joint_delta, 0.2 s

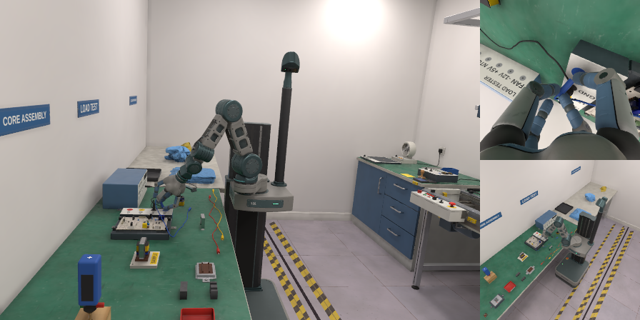R joints 24 46 16 142 30 -6 -45, 174 -459 90, -33 -56 -76, 86 -50 0, 3, tips 0 -12 159, 44 0 157, 0 9 157, -32 0 158. Torso joints 576. Base. Camera 1808 -324 607, -97 14 -18, 13 99 6

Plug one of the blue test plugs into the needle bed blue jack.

R500500499500500501500497t500505498i499500501m500493497r500500500 B500500500
